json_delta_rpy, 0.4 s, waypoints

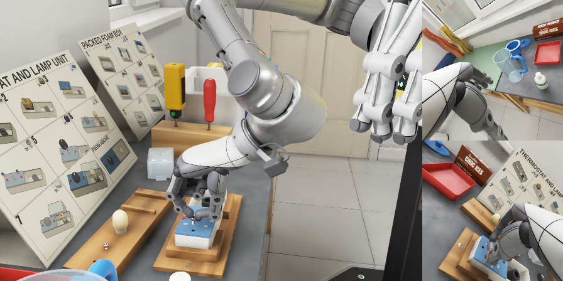R 635 -51 74, 5 -17 -98, 69 -71 16, 0, tips 18 42 122, 19 59 123, 7 47 74, -11 44 65. L 618 270 339, 0 0 -100, -100 0 0, 104, tips 9 10 133, 25 -112 135, 6 -113 135, -11 -113 131. Base. Camera 947 449 443, -52 -76 -38, -82 57 0

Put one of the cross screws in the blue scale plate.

{"right": {"position": {"x": 0.5, "y": 0.4, "z": -14.6}, "rotation": {"roll": -0.1, "pitch": 0.1, "yaw": -0.5}, "thumb": {"thumb_x": -0.2, "thumb_y": 1.4, "thumb_z": -0.3}, "index": {"index_x": 0.3, "index_y": -1.5, "index_z": -0.9}, "middle": {"middle_x": -0.1, "middle_y": 0.0, "middle_z": 0.3}, "ring": {"ring_x": 0.0, "ring_y": 0.0, "ring_z": 0.4}}, "left": {"position": {"x": 0.0, "y": 0.2, "z": -0.1}, "rotation": {"roll": 0.0, "pitch": -0.1, "yaw": 0.0}}}
